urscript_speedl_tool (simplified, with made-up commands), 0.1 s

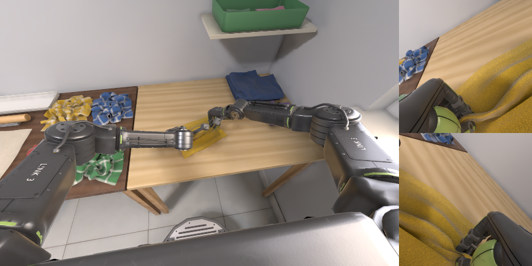R 67 632 508, -8 100 -1, -62 -4 78, 4, tips 13 31 124, 21 49 125, 4 52 125, -13 48 122, -28 49 110. L -90 632 401, 4 100 6, 53 3 -85, 0, tips 15 -35 124, 22 -50 125, 4 -48 124, -12 -47 122, -28 -49 109. Base. Head -8 54. Camera 1430, 0 81 59, 100 0 0

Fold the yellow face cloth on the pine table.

right: speedl(in_tool([0.000, 0.000, 0.000, 0.00, 0.00, 0.00]), a=5)
right: rq_move(255)
right: set_thumb([0.000, 0.000, 0.000])
right: set_index([0.000, 0.000, 0.000])
right: set_middle([0.000, 0.000, 0.000])
right: set_ring([0.000, 0.000, 0.000])
right: set_little([0.000, 0.000, 0.000])
left: speedl(in_tool([0.000, 0.000, 0.000, 0.00, 0.00, 0.00]), a=5)
left: rq_move(255)
left: set_thumb([0.000, 0.000, 0.000])
left: set_index([0.000, 0.000, 0.000])
left: set_middle([0.000, 0.000, 0.000])
left: set_ring([0.000, 0.000, 0.000])
left: set_little([0.000, 0.000, 0.000])
set_base([0.000, 0.000, 0.00])
set_head([0.00, 0.00])
